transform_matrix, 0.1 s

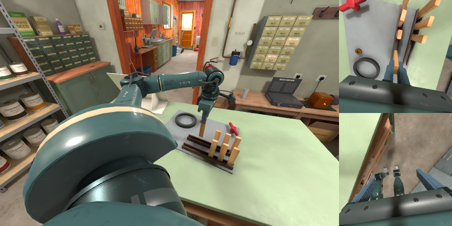R 380 -171 1079, 0 0 -100, 0 -100 0, 110. L 426 407 1023, 0 0 -100, -86 -51 0, 11. Base. Head 63 35. Camera 70 78 1389, 37 72 -58, 89 -46 0
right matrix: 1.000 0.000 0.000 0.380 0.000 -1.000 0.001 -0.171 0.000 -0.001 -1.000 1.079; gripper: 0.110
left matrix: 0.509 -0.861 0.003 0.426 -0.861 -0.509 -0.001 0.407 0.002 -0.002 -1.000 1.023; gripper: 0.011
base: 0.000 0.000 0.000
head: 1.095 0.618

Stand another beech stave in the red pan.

right matrix: 1.000 0.000 0.000 0.379 0.000 -1.000 0.000 -0.171 0.000 0.000 -1.000 1.079
left matrix: 0.440 -0.898 0.003 0.391 -0.898 -0.440 -0.001 0.452 0.002 -0.002 -1.000 1.030; gripper: 0.000
